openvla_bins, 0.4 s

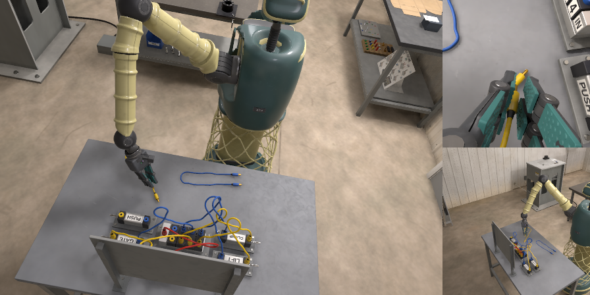R -307 145 1371, 30 78 55, -56 61 -56, 13. Base. Camera 1299, 11 -60 -79

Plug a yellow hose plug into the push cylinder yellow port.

104 139 91 169 33 131 17 128 128 128
